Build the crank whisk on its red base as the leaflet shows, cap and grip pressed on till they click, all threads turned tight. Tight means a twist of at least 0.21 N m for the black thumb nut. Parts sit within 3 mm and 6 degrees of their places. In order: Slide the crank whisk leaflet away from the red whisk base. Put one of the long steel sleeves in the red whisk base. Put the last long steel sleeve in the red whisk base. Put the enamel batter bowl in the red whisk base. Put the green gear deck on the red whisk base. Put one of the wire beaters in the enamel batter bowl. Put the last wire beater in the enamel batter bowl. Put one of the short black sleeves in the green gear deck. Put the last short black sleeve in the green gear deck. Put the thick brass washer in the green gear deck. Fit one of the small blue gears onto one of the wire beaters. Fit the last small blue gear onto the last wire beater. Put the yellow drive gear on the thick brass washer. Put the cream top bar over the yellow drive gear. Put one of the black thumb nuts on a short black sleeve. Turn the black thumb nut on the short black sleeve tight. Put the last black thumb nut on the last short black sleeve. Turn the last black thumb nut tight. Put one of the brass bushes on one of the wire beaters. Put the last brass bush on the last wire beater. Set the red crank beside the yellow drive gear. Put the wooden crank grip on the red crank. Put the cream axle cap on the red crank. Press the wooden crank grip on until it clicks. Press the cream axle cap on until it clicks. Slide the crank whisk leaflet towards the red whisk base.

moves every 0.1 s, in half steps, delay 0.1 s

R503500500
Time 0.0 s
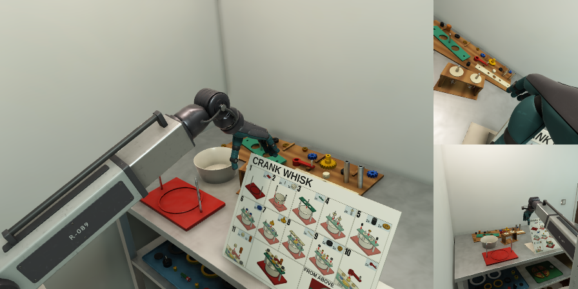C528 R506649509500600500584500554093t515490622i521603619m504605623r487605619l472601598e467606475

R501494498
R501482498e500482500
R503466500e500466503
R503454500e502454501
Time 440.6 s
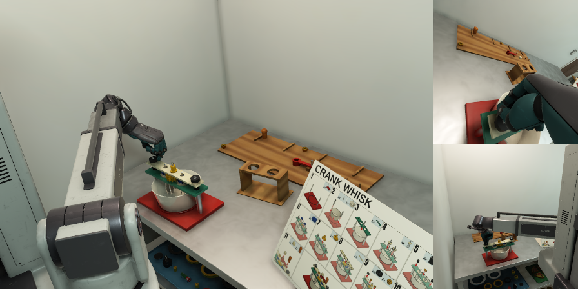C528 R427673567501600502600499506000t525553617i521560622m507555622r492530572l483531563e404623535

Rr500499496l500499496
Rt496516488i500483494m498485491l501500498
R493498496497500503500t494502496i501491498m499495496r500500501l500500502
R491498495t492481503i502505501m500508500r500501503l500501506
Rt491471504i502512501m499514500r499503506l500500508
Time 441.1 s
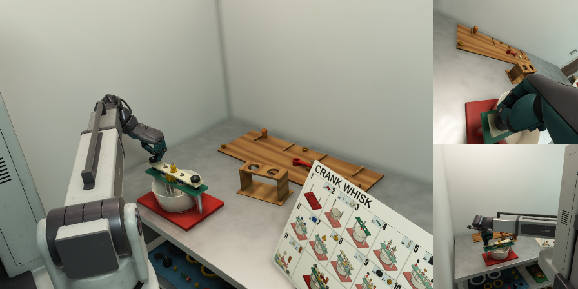C528 R426673566500600502600500506000t524552616i521561622m507557623r492529570l483531561e404623535

R494498495497486500500t490469506m500514500r499502505l499502509
R494496495497446500500t489465508m499510501r500501503
R494498495499410502500t488465508i501502500m500503500r500500502
R497500495499396502500t488468506r500500501
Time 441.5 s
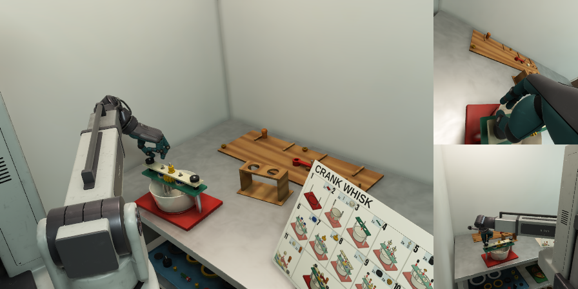C528 R426672567500600500595500530019t521538617i523572624m506571623r491531577l482532569e405622532

R496502492499394502500t486470505i500499500m500499500r500500501
R498504490500394500500t484471503
R502506488502394501500t483474502
R504506493502394501500t485480500i500499499
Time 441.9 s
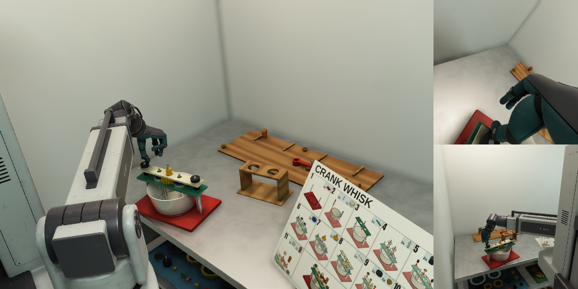C528 R424672567499600499548501588035t516521622i523571624m506570623r491531578l482532570e416621517

R504504495502394501500t490486500
R503500497502394501500t504511500
R503498500503394503500t510519500
R503498500503394503500t510519499
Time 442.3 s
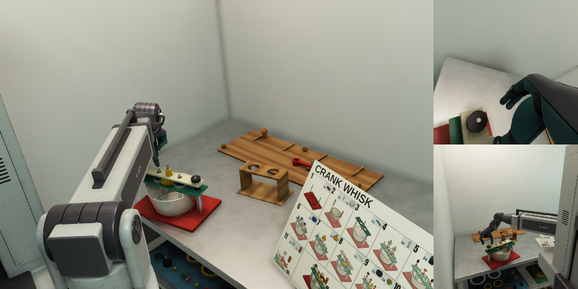C528 R424673565501600498474502597045t507510623i523570623m506570623r491531578l482532570e432622514

R504498498500394503500t506511499
R504498498500394503500
R504496501500410503500
R504498501500450503500
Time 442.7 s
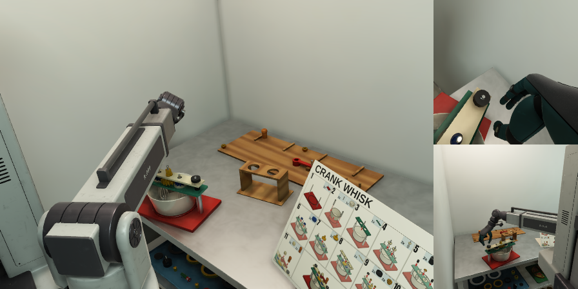C528 R425673565501600499415501552030t515525622i523570623m506570623r491531578l482532570e445622527

R504498501500482503500
hold
R503498500
R501500498
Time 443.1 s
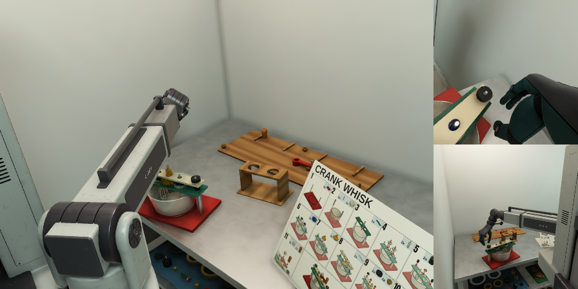C528 R425672565500600499408500540030t515525622i523570623m506570623r491531578l482532570e448622533

R499500494
R498500493
R496498492
R496498492
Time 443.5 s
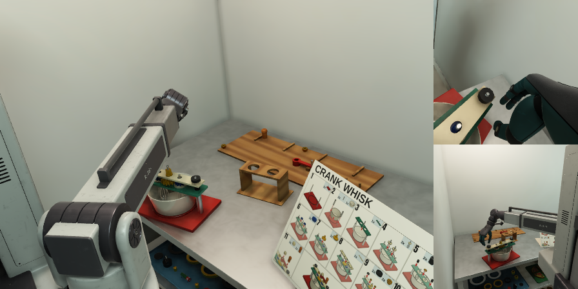C528 R424673564500600499408500540030t515525622i523570623m506570623r491531578l482532570e448622532

R498500493
R498500493
R498500493
R496498492
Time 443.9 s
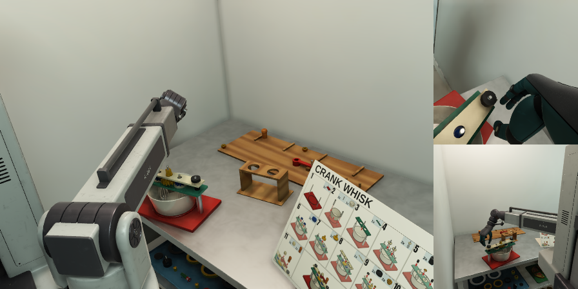C528 R423673563500600499408500540030t515525622i523570623m506570623r491531578l482532570e447622531

R496500492
R498500493
R498500493
R496498492
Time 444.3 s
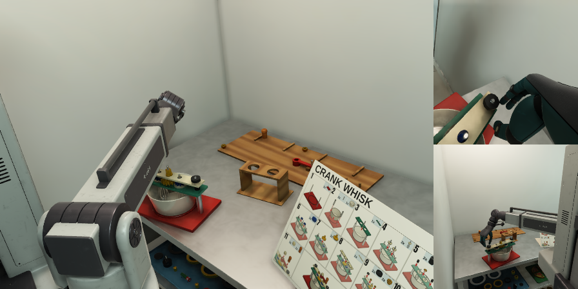C528 R422673561500600499408500540030t515525622i523570623m506570623r491531578l482532570e446622529

R498498490
R499500492
R498500493
R496500492
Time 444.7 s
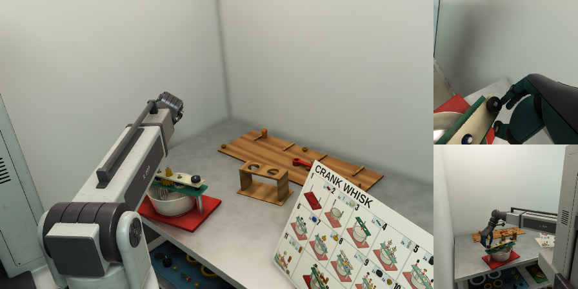C528 R421673560500600499408500540030t515525622i523570623m506570623r491531578l482532570e445622527

R496500492
R496500492
R496498492
R498498493
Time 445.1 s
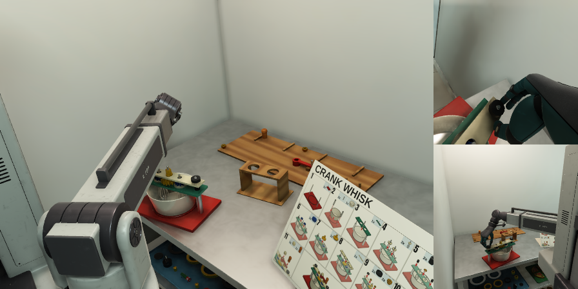C528 R419673558500600499408500540030t515525622i523570623m506570623r491531578l482532570e443623526

R498500493
R496500492
R496500492
R498498493
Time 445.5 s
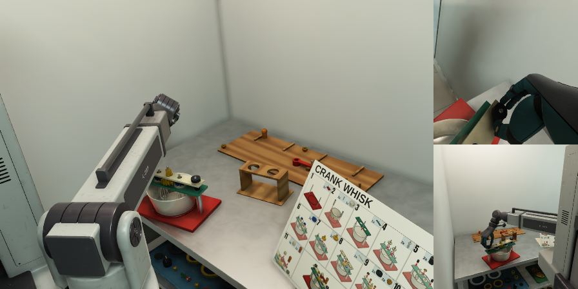C528 R418673557500600499408500540030t515525622i523570623m506570623r491531578l482532570e442623524

R499498492
R499500492
hold
hold
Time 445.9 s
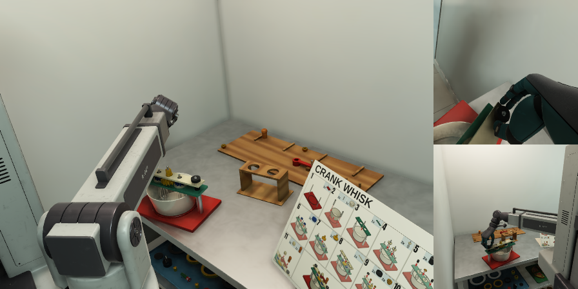C528 R417673555500600499408500540030t515525622i523570623m506570623r491531578l482532570e442623523

hold
R503498500500502500500t500502500i500498500m500497500
R500498500500506500500t500504500i500496500m500495500
R500498500500506500500m500495500
R503498500500510500500t501500500i500496500m500495500
R503500500500534500500i500496500m500495500
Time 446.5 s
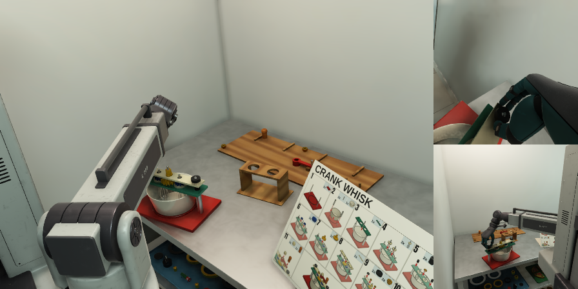C528 R417673555500600499409500542026t514525622i523567623m506566623r491531578l482532570e441623522

R503500500500562500500i500496500m500499500
R501500498502574501500i500496500
R501500498503578500500
R503498503501562498500t501515496i499494499m500491497r500499498l501500499
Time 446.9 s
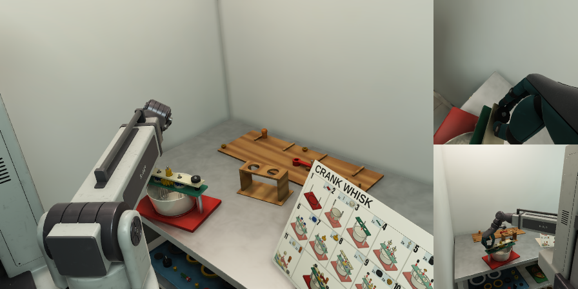C528 R417673555500600499431500573025t515524622i523563623m506565624r491531578l482532570e437623513

R503498503500532500500t503527490i498488497m499484494r500499496l501499496
Rt503531487i498486495m499482492l502499496
Rt503527490i499490497m499485494r500499496l502499496
Rt504530487i498488496m499484492r500499496l502500496
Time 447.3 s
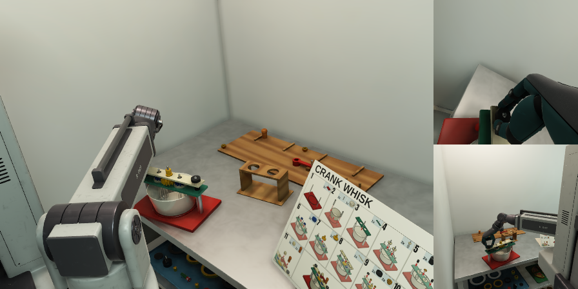C528 R416673556499600499455501589020t515527622i523560622m506563623r492531575l482532567e432623508

Rt504533485i498487496m498482492r500499496l501499496
Rt504534484i497486495m498481491r500499496l501499496
R505498504501502498500r500499496l500499496
R506498508501504498500t505534484r500499496
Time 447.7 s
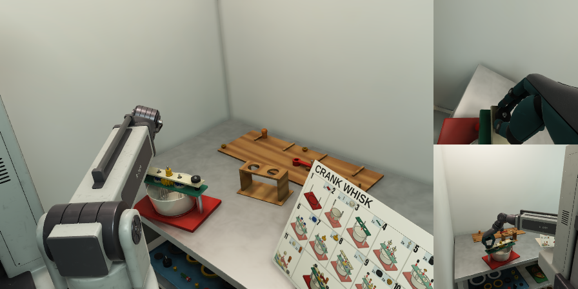C528 R416673555499600499454501589019t515527622i524560622m505563623r492529572l484531562e432623508

R511498512500506500500r500499496l500500497
R514498514500506500500r500499496
R516498515500506500500
R516498515501508498500r500500497l500501499
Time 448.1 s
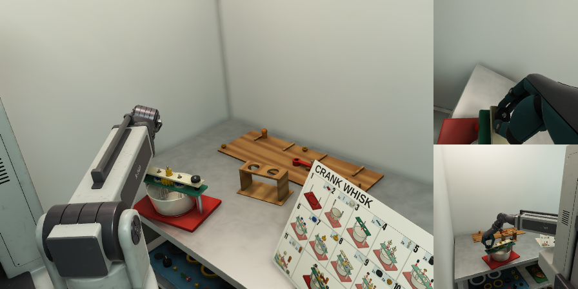C528 R417673557500600499457501590019t516527622i523560622m504562623r492528567l483530558e432623509

R516498515503508500500
R513498513502508501500
R514498514500508500500t502534484i497484495m502484492r500501498l501500500
R515498513501508498500
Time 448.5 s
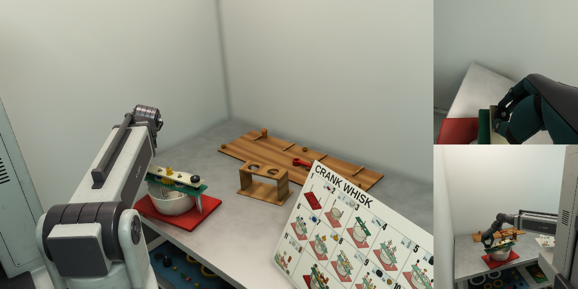C528 R418673559499600499462500592019t517527622i524561622m503562623r492528565l483531557e432623510

R517498514501508498500
R517498514501508498500
R518498512501506498500
R517498511500506500500
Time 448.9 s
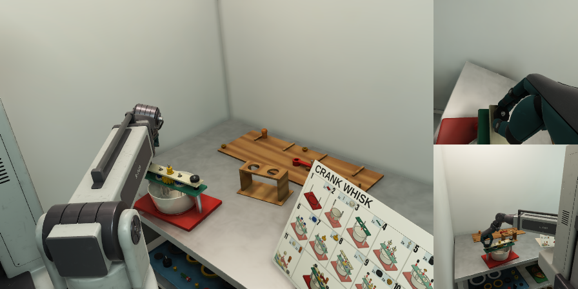C528 R420673561500600499467501594020t517527622i524561623m507563623r492529565l483531556e432623511

R518498512500508500500
R518500512501508498500
R518498510501508498500t500534484r500500498
R520498511501506498500
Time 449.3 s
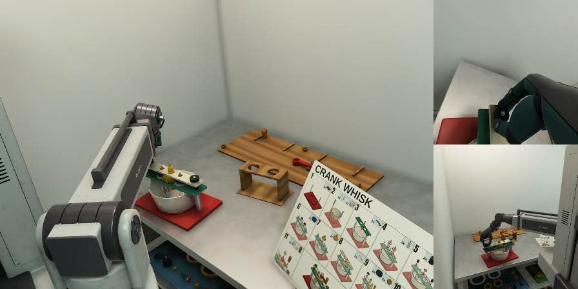C528 R421673563499600499471500596020t517527622i524562623m507563623r492529565l483531556e433623513

R521500512500506500500
R521498509498508499500
R519498508500508497500
R516500505
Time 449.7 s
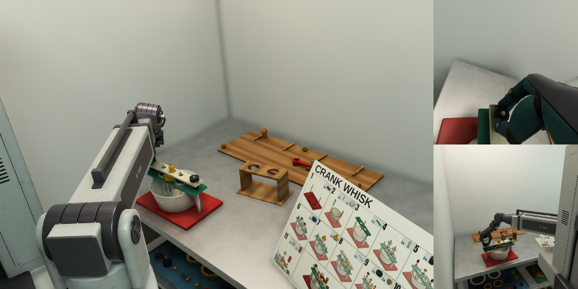C528 R423673565499600499476501597020t517528622i524562623m508564623r492529564l483531556e433623514

R516500503500504500500t499533485
R516498503500502500500
hold
hold
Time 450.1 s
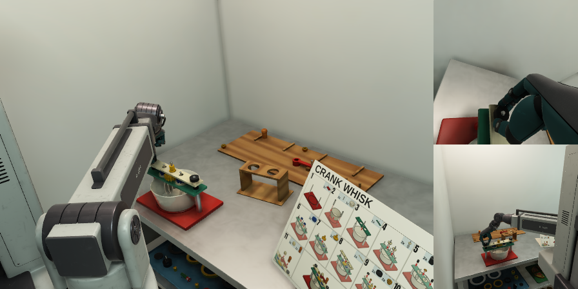C528 R423673566499600499478500598020t517528622i524562623m508564623r492529564l483531556e433623515

R510500500
R508500499
R507498498
R506498499
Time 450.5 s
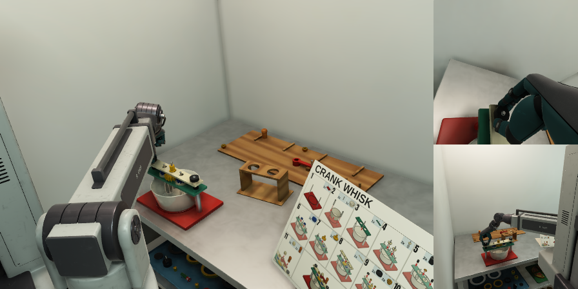C528 R423673566499600500478500598020t517528622i524562623m508564623r492529564l483531556e433623515

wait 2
R506500499
R504500498
R503498500
R501498498
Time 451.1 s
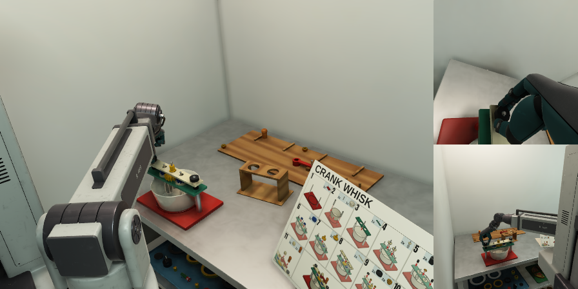C528 R423673566499600500478500598020t516528622i524562623m508564623r492529564l483531556e433623514

R501498498500506500500
R503498500500512500500
R504498498500514500500t501529487i498485495m498482492
R504498498500514500500t501523491i498489497m498485494
